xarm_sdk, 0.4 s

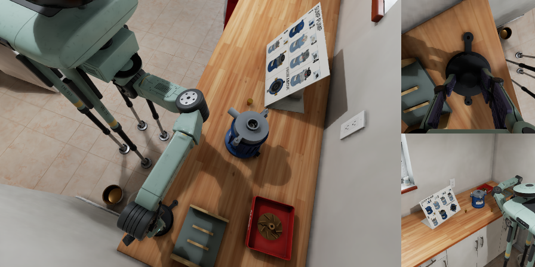R 602 -418 44, 0 0 -100, -95 30 0, 52. Base. Camera 725 -351 798, -17 37 -91, 89 46 2
arm.set_servo_cartesian([602.2, -418.3, 44.2, -179.9, -0.1, -107.5])
arm.set_gripper_position(366)
base.move(0.0, 0.0, 0.0)

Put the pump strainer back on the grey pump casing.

arm.set_servo_cartesian([602.2, -418.3, 44.3, -179.9, -0.1, -107.6])
arm.set_gripper_position(196)
base.move(0.1, -0.1, 0.0)
